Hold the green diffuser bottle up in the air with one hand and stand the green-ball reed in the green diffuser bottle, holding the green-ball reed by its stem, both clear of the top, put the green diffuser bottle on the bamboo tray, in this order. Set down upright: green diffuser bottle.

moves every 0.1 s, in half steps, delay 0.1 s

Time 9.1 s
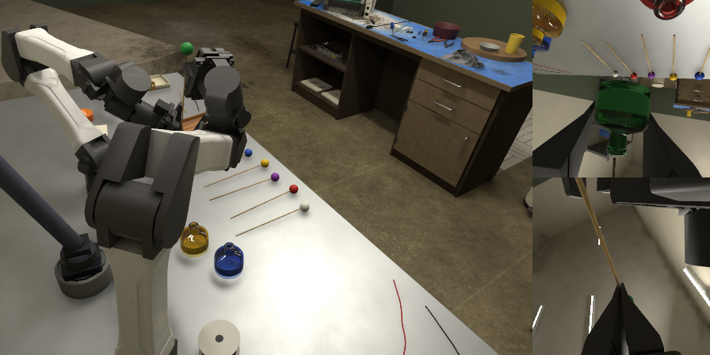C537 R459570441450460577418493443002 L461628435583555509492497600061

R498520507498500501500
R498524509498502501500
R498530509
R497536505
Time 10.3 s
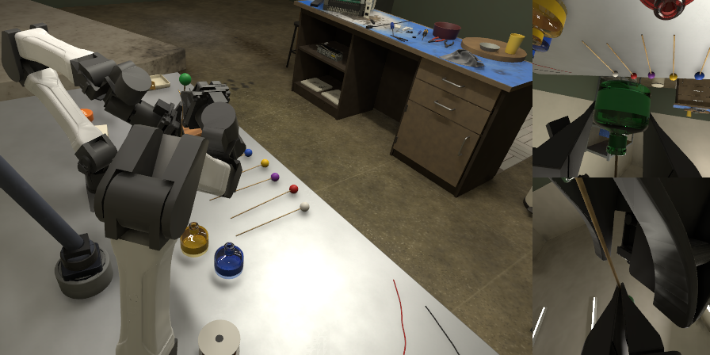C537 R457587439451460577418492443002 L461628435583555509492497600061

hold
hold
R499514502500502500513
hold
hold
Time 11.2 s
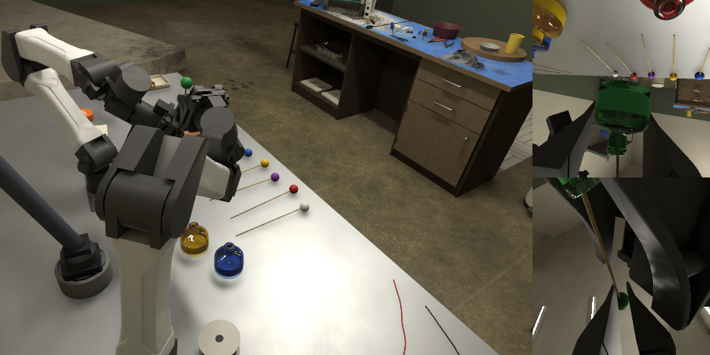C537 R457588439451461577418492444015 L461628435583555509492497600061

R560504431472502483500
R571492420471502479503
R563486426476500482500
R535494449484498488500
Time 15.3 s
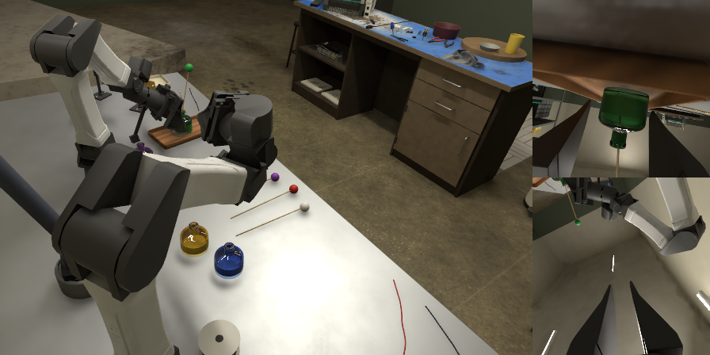C537 R471590424447486584417489446023 L437657522567560545445498584075

L442378471502502506500
L447386467501502504500
L466424474
hold
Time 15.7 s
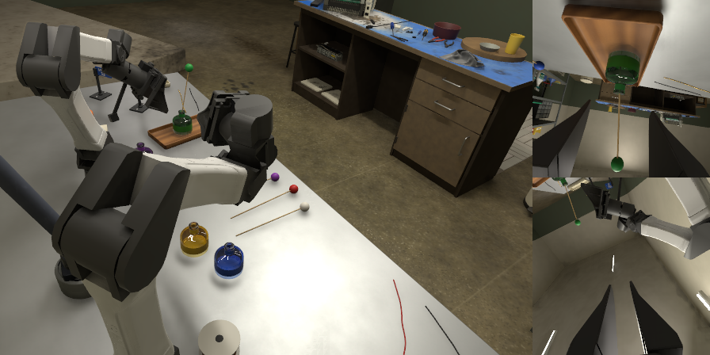C537 R471590424447486584417489446023 L426637517564562545445496584075

L498486494
hold
L501488502
hold
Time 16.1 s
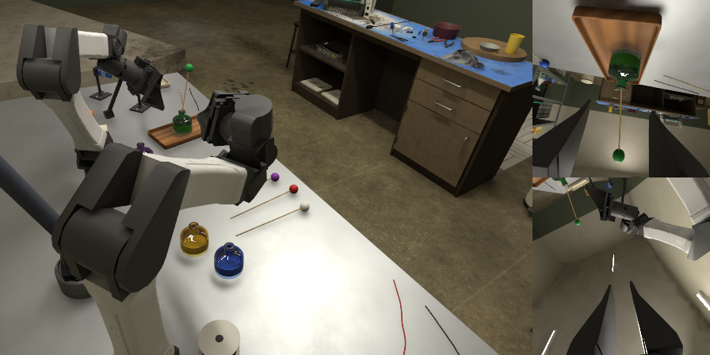C537 R471590424447486584417489446023 L425636515564563544445497584075

hold
hold
hold
hold
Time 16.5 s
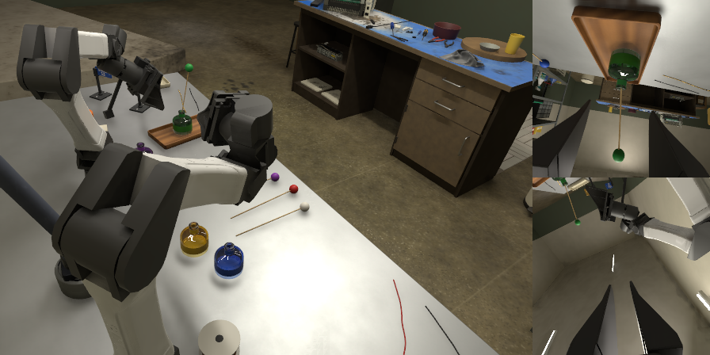C537 R471590424447486584417489446023 L425636515564563544446497584075

hold
hold
hold
hold
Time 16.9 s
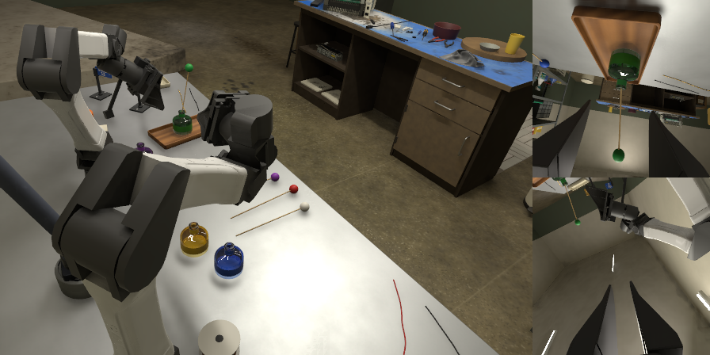C537 R471590424447486584417489446023 L425636515564563544446497584075

done
